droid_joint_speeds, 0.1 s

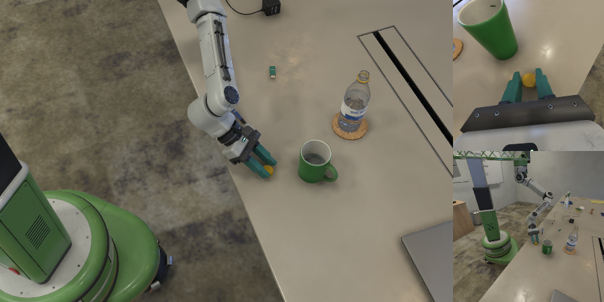R joints 36 62 112 100 -6 -53 102, 305 -557 22, -4 -79 -62, -100 5 0, 31. Torso joints 441. Camera -385 -777 1233, 48 24 -84, 43 -90 -1

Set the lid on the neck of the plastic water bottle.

[0.00, 0.00, 0.00, 0.00, 0.00, 0.00, 0.00, 1.00, 0.000]
